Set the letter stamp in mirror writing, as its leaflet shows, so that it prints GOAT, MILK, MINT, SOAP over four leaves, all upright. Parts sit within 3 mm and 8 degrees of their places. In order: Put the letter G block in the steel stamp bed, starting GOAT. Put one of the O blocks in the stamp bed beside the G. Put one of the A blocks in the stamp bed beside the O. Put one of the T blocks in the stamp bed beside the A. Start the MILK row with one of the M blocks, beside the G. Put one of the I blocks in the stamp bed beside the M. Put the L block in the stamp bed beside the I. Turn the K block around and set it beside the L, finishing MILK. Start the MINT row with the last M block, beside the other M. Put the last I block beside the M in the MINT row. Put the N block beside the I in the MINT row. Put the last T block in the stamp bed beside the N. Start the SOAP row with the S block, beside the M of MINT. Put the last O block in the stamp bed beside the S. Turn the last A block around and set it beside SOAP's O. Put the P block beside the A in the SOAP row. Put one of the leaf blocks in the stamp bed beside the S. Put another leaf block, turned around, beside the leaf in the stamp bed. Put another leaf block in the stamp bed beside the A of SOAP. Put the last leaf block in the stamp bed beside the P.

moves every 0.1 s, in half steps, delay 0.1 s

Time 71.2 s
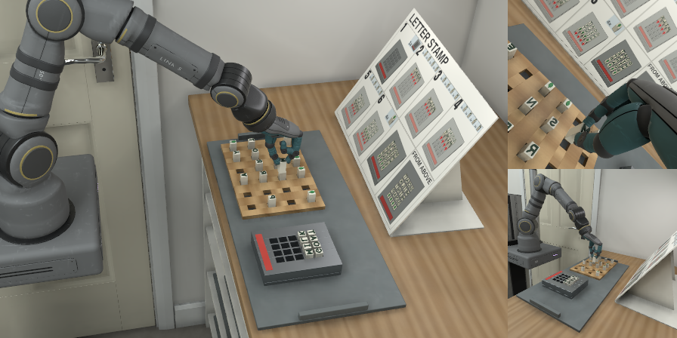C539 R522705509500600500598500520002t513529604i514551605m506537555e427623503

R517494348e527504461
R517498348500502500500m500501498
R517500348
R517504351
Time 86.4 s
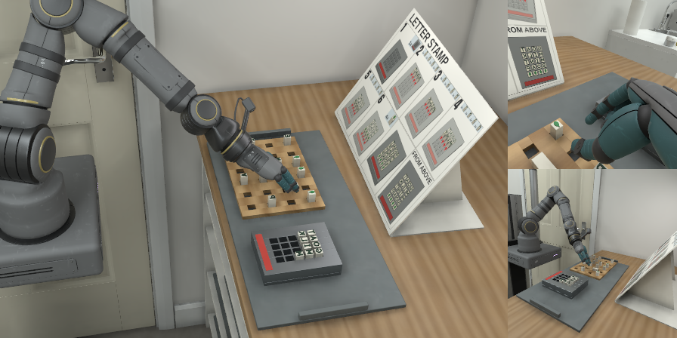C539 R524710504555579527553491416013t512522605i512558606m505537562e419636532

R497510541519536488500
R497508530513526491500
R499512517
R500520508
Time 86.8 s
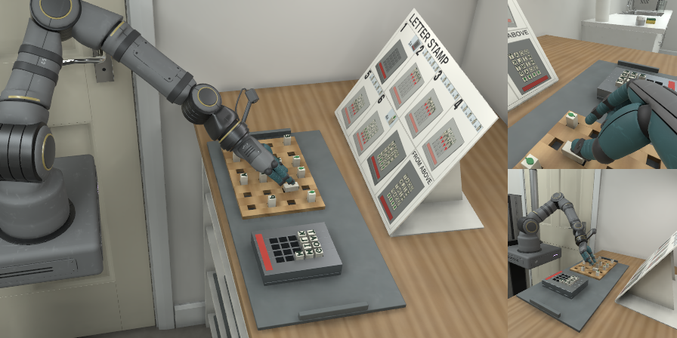C539 R524712511567571522532499405013t512522605i512558606m505537562e415643540

R501520501
hold
hold
hold
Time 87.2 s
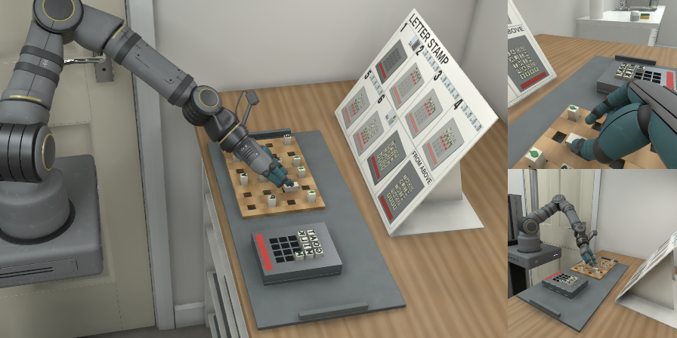C539 R524714512568570521530500405013t512522605i512558606m505537562e415645541

hold
R501494499t500499500e500488492
R501488499
R501484499
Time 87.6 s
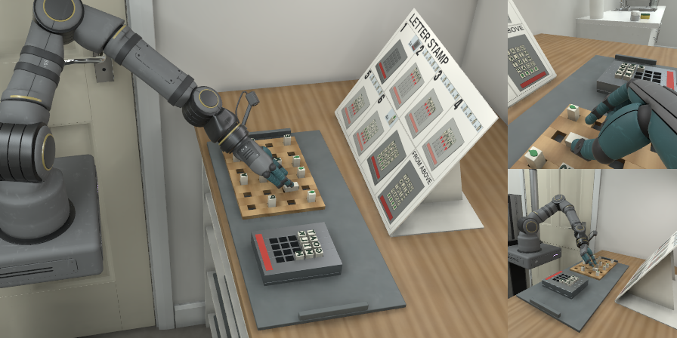C539 R524714512568571521530500405013t512522605i512558606m505537562e415644541

R501484499500502503500
R503488500498502510500e511466468
R506492500495502521500e528450444
R510492502492502535500e550436416
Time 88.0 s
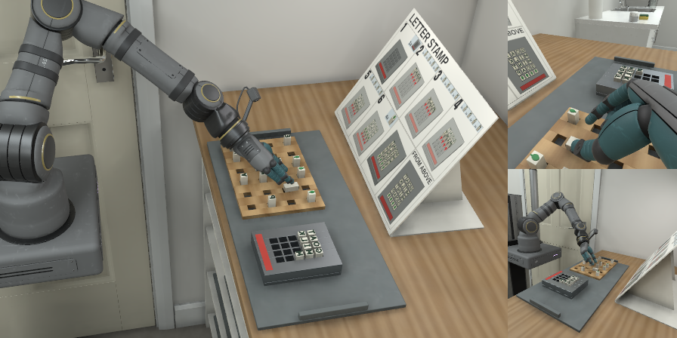C539 R524712512565573520529500404014t512521605i512558606m505537562e417640537

R514490501487502545500e565438402
R517486503485502555500e574452401
R520484504484502559500e578476417
R518486505484502562500e582502438
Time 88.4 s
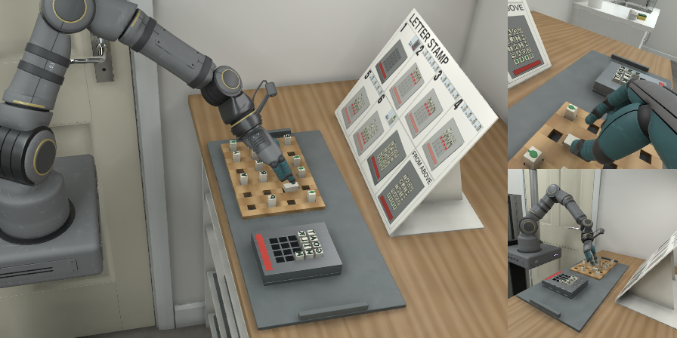C539 R525711513544589512528500404014t512521605i512558606m505537562e428632523

R518490505483502564500e585522456
R517496506485502566500e589542469
R518500505485502566500e594558475
R517502503485502566500e600578478
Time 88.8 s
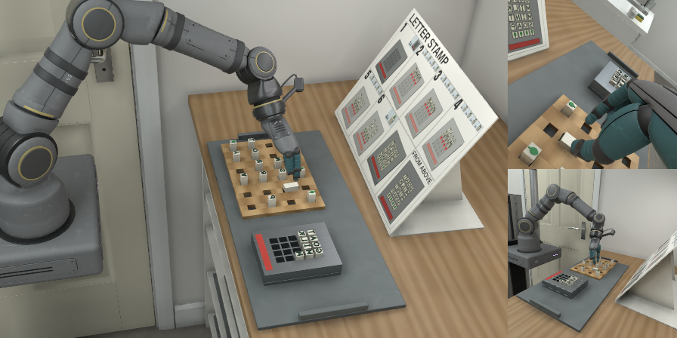C539 R527711513511599503527499404014t512521605i512558606m505537562e441637517

R517504503485502563500e601596480
R517504503486502559500e595612485
R515506502488502552500e585626489
R511504500491502541500e567620493
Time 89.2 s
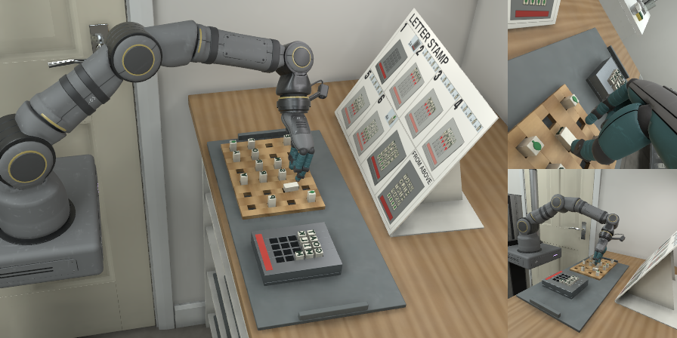C539 R529711514479598494526500403014t512521605i512558606m505537562e456653515

R504506499493502528500e547598495
R501512499
R499520499
R499518499500500503500
